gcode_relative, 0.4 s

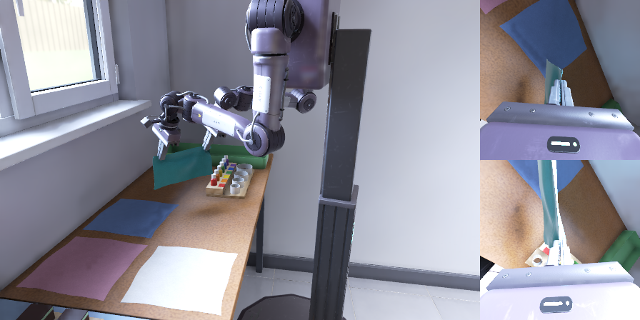R 402 -55 223, 39 1 -92, 81 -47 34, 2. L 497 109 222, 34 -8 -94, 82 -47 34, 2. Base. Camera -178 1086 606, 34 -88 -33, -93 -36 1

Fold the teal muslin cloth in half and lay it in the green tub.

T1 G91 G1 X-0.5 Y0.1 Z0.2 A0.0 B0.0 C0.0 S3.0
T2 G91 G1 X-0.5 Y0.1 Z0.2 A0.0 B0.0 C0.0 S2.5
M100 (base) 60.4 -58.3 -13.1
